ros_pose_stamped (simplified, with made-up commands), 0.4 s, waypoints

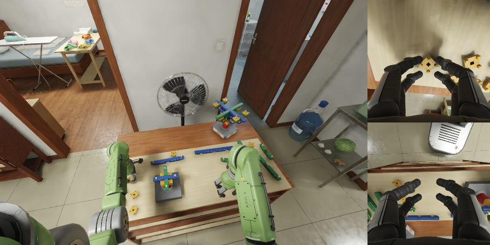R 377 -163 1019, -1 0 -100, -25 97 0, 31, tips 18 -23 146, 18 24 147, -18 24 147, -18 -24 147. L 475 340 860, -1 1 -100, -93 -37 1, 25, tips 18 21 147, 18 -20 146, -18 -21 146, -18 20 146. Base. Head 5 45. Camera 114 7 1677, 71 6 -70, 8 -100 0
right_pose: {position: {x: 0.3772, y: -0.1631, z: 1.0185}, orientation: {x: 0.128, y: -0.992, z: 0.000, w: 0.003}}
right_gripper: {position: 0.0310}
right_thumb: {thumb_x: 0.0184, thumb_y: -0.0235, thumb_z: 0.1465}
right_index: {index_x: 0.0184, index_y: 0.0235, index_z: 0.1466}
right_middle: {middle_x: -0.0184, middle_y: 0.0238, middle_z: 0.1469}
right_ring: {ring_x: -0.0184, ring_y: -0.0239, ring_z: 0.1469}
left_pose: {position: {x: 0.4745, y: 0.3402, z: 0.8602}, orientation: {x: 0.829, y: -0.559, z: -0.006, w: 0.000}}
left_gripper: {position: 0.0251}
left_thumb: {thumb_x: 0.0184, thumb_y: 0.0209, thumb_z: 0.1469}
left_index: {index_x: 0.0184, index_y: -0.0202, index_z: 0.1462}
left_middle: {middle_x: -0.0184, middle_y: -0.0206, middle_z: 0.1465}
left_ring: {ring_x: -0.0184, ring_y: 0.0205, ring_z: 0.1464}
base: {forward: 0.0000, left: 0.0000, turn_left: 0.000}
head: {pan: 0.079, tilt: 0.779}

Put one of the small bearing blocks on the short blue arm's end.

right_pose: {position: {x: 0.3771, y: -0.1629, z: 1.0185}, orientation: {x: 0.128, y: -0.992, z: -0.001, w: 0.003}}
right_thumb: {thumb_x: 0.0184, thumb_y: -0.0236, thumb_z: 0.1465}
right_index: {index_x: 0.0184, index_y: 0.0236, index_z: 0.1466}
right_middle: {middle_x: -0.0184, middle_y: 0.0238, middle_z: 0.1468}
right_ring: {ring_x: -0.0184, ring_y: -0.0235, ring_z: 0.1468}
left_pose: {position: {x: 0.4747, y: 0.3403, z: 0.8441}, orientation: {x: 0.829, y: -0.559, z: -0.002, w: -0.003}}
left_gripper: {position: 0.0249}
left_thumb: {thumb_x: 0.0184, thumb_y: 0.0210, thumb_z: 0.1469}
left_index: {index_x: 0.0184, index_y: -0.0205, index_z: 0.1463}
left_middle: {middle_x: -0.0184, middle_y: -0.0209, middle_z: 0.1466}
left_ring: {ring_x: -0.0184, ring_y: 0.0208, ring_z: 0.1465}
base: {forward: -0.0001, left: -0.0002, turn_left: 0.000}
